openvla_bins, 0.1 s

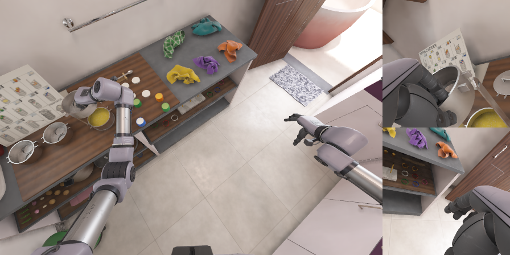R 468 17 677, 0 36 93, -3 -93 36, 96, tips 15 -12 123, 26 105 124, 5 106 125, -16 106 122, -40 102 103. L -466 -122 690, -32 30 90, 93 27 24, 0, tips 15 -41 124, 21 -56 126, 5 -53 124, -11 -53 122, -32 -66 109. Base. Camera 856, 0 -36 -93

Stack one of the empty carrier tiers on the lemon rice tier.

128 128 128 128 128 128 255 128 128 128 128 128 128 128 128 128 128 128 128 128 128 128 124 125 130 128 126 129 0 128 128 128 128 128 128 128 128 128 128 128 128 128 128 128 128 128 128
